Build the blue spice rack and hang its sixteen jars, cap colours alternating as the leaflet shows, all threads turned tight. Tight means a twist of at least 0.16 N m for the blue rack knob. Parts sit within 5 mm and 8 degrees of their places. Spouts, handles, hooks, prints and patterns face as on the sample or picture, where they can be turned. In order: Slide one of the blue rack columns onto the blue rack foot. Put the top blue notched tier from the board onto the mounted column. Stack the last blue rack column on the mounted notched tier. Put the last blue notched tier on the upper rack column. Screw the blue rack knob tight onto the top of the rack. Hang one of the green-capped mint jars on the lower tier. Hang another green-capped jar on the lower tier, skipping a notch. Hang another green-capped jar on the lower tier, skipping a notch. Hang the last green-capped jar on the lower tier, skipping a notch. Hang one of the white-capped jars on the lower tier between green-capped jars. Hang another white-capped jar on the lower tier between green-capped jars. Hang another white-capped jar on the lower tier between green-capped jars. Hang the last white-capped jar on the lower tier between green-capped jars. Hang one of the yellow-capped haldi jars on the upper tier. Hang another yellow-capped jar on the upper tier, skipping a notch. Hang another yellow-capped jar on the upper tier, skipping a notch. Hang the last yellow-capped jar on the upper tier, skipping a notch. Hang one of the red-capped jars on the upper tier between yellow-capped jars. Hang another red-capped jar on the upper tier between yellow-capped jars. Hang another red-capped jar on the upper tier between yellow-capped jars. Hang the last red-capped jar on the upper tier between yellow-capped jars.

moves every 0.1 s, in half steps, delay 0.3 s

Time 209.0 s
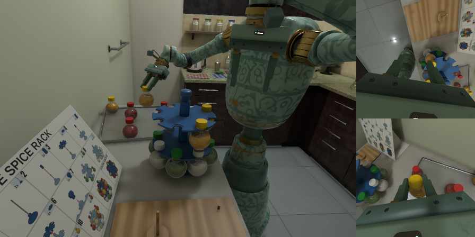C526 R471572482454566440421500561035e520555580 L543534368500600500408500539060e611504359

R562490402498470500500e485508428
R558492409500474500500e487504429
R554492419500476500500
R542494439500482500500
R526494461498488500500
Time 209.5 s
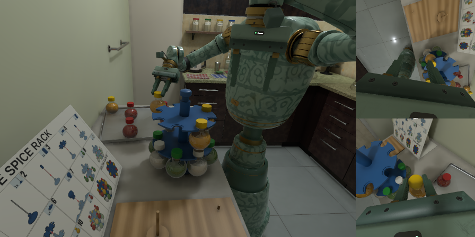C526 R486570458470566431408500540035e516558565 L543534368500600500408500539060e611504359

R513496483
R505498497500498500500
hold
R500498502
hold
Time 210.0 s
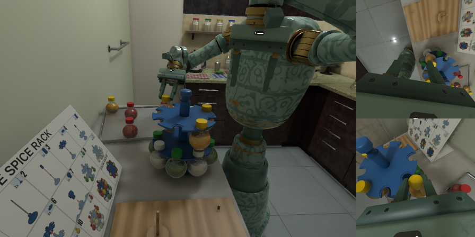C526 R493569446478566428404500529035e514557554 L543534368500600500408500539060e611504359

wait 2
R504500491
R509500480
R515498473
R518498470
R518498471
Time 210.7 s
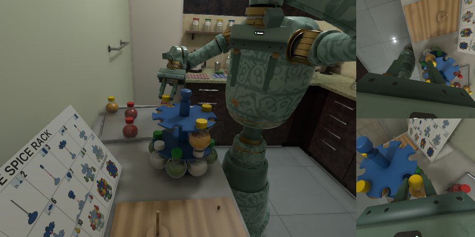C526 R494570445478566428404500529035e514557552 L543534368500600500408500539060e611504359

R516500477
R509506488
R505510495
R509506504
R520502511
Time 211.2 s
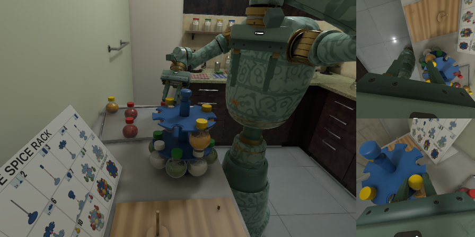C526 R498570438478566428404500529035e514558545 L543534368500600500408500539060e611504359

R537500516e510516511
R552498515
R562498509
R563498504
R566498494
